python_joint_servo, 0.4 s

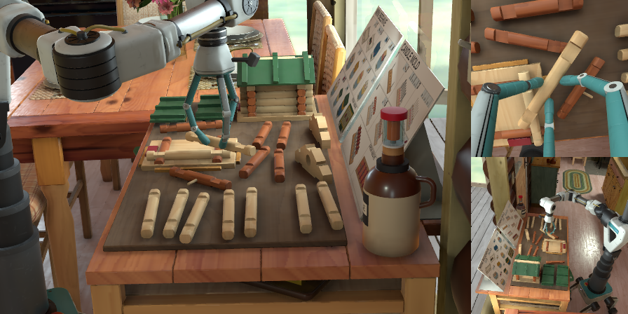R joints 59 79 -48 110 -94 99 1, 429 -383 83, 1 0 -100, -89 -46 0, 31, tips 0 -17 202, 21 13 199, -22 12 199. Torso joints 313. Base. Camera -116 -1828 620, 35 87 -35, 92 -39 -4
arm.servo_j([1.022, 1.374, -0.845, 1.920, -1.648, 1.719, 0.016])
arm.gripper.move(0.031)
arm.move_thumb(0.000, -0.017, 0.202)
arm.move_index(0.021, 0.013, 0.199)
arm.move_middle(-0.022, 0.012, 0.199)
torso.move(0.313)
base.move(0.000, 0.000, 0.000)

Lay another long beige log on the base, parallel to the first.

arm.servo_j([1.110, 1.135, -0.902, 2.030, -1.690, 1.828, -0.023])
arm.gripper.move(0.016)
arm.move_thumb(0.000, -0.009, 0.200)
arm.move_index(0.019, 0.009, 0.199)
arm.move_middle(-0.020, 0.007, 0.199)
